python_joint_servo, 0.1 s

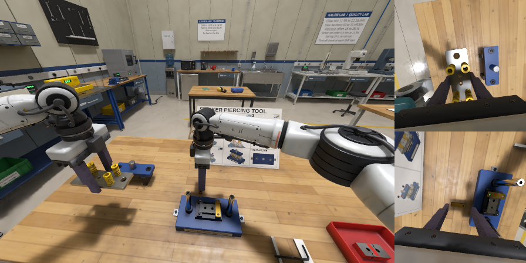R joints 94 1 -97 63 -82 86 -29, 516 28 71, -1 0 -100, -100 -2 1, 70. L joints 102 69 -88 111 -81 101 -45, 406 334 159, 0 0 -100, 100 2 0, 58. Torso joints 387. Base. Camera 160 10 500, 86 9 -51, 11 -99 0
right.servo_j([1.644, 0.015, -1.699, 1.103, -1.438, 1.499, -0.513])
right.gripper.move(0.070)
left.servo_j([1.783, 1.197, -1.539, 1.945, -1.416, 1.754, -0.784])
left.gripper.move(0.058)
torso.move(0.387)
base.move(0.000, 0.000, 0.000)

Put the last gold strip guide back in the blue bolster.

right.servo_j([1.605, -0.004, -1.721, 1.067, -1.469, 1.455, -0.528])
left.servo_j([1.788, 1.196, -1.535, 1.946, -1.411, 1.760, -0.781])
left.gripper.move(0.048)
